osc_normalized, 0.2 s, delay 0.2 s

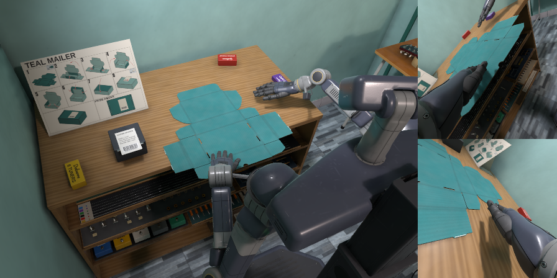R 628 -192 840, 12 17 -98, 67 72 21, 28, tips 56 104 74, 26 142 99, 5 151 105, -17 145 97, -40 122 85. L 360 181 832, 7 -5 -100, -86 50 -9, 28, tips 55 -104 74, 27 -141 100, 4 -153 102, -18 -145 97, -40 -123 85. Base. Camera -250 533 1839, 60 -28 -75, -41 -91 1

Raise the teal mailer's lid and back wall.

[0.067, 0.051, -0.149, 0.038, -0.048, 0.035, 0.42, 0.000, 0.000, 0.000, 0.003, -0.001, 0.003, 0.000, 0.000, 0.000, 0.000, 0.000, 0.000, 0.000, 0.000, 0.000, -0.048, -0.029, -0.117, -0.009, -0.025, -0.040, 0.42, 0.000, 0.000, 0.000, 0.000, 0.000, 0.000, 0.000, 0.000, 0.000, 0.000, 0.000, 0.000, 0.000, 0.000, 0.000, 0.000, 0.000, 0.000]
